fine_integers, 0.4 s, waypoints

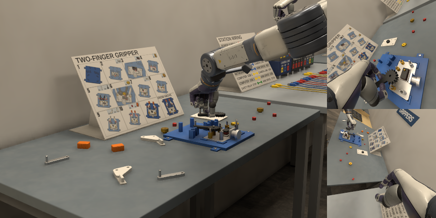R 341 -500 1131, 0 0 -100, 82 58 0, 8, tips 15 30 125, 15 64 126, 6 44 74, -10 40 66, -21 39 59. L 497 229 883, 3 -4 -100, -56 83 -4, 4, tips 17 -31 106, 19 -56 108, 6 -44 68, -10 -41 60, -22 -40 55. Base. Camera 171 1510 1233, 34 -91 -24, -94 -34 -2
34084,-49951,113132,-14471,-27858,-19,835,1533,3037,12473,1507,6368,12560,635,4376,7375,-1017,3987,6628,-2117,3923,5924,49698,22935,88341,-9172,29899,-659,408,1730,-3096,10630,1852,-5638,10778,620,-4371,6818,-971,-4116,6047,-2172,-4048,5465,0,0,0

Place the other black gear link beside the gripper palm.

34087,-49958,113125,-14471,-27858,-32,867,1525,3046,12472,1487,6360,12555,629,4381,7391,-1024,3979,6631,-2082,3927,5925,49769,18674,88391,-159,31379,-869,174,1724,-3134,10545,1858,-5347,10637,611,-4372,6847,-975,-4121,6043,-2149,-4052,5450,3,8,-1
